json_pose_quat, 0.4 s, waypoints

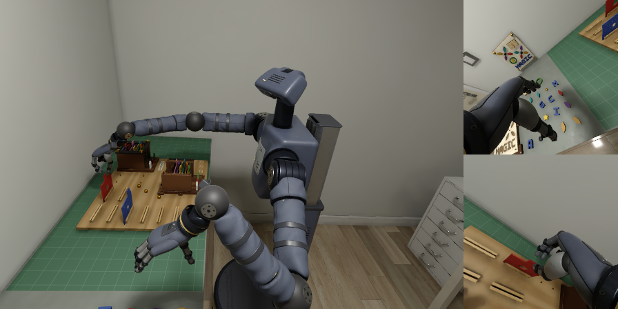R 783 -93 154, 4 0 -100, 100 0 4, 15, tips 15 32 124, 23 62 126, 6 62 125, -10 40 66, -22 39 60. L 407 455 246, 0 0 -100, -100 0 0, 96, tips 15 12 123, 21 -106 124, 4 -106 125, -13 -107 122, -28 -104 102. Base. Camera 306 902 784, -7 -88 -46, -100 4 7
{"right": {"position": [0.783, -0.093, 0.154], "rotation": [0.015, 0.706, 0.708, 0.015], "gripper": 0.015, "thumb": [0.015, 0.032, 0.124], "index": [0.023, 0.062, 0.126], "middle": [0.006, 0.062, 0.125], "ring": [-0.010, 0.040, 0.066], "little": [-0.022, 0.039, 0.060]}, "left": {"position": [0.407, 0.455, 0.246], "rotation": [0.000, 0.707, -0.707, 0.000], "gripper": 0.096, "thumb": [0.015, 0.012, 0.123], "index": [0.021, -0.106, 0.124], "middle": [0.004, -0.106, 0.125], "ring": [-0.013, -0.107, 0.122], "little": [-0.028, -0.104, 0.102]}, "base": [0.000, 0.000, 0.000]}

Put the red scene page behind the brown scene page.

{"right": {"position": [0.783, -0.094, 0.143], "rotation": [0.017, 0.706, 0.707, 0.015], "gripper": 0.009, "thumb": [0.015, 0.038, 0.123], "index": [0.023, 0.058, 0.125], "middle": [0.006, 0.059, 0.124], "little": [-0.021, 0.039, 0.059]}}
